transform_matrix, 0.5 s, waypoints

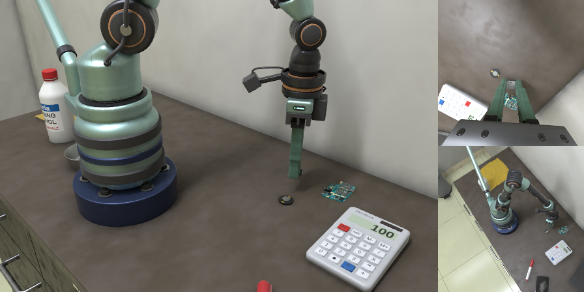R 254 -150 908, -1 0 -100, 74 67 0, 19. Camera -177 -571 1262, 48 74 -47, 83 -55 -2
matrix: -0.669 0.743 -0.006 0.254 0.743 0.669 0.004 -0.150 0.007 -0.002 -1.000 0.908; gripper: 0.019

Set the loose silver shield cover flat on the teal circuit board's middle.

matrix: -0.478 0.879 -0.002 0.296 0.879 0.478 0.000 -0.194 0.001 -0.001 -1.000 0.899; gripper: 0.017
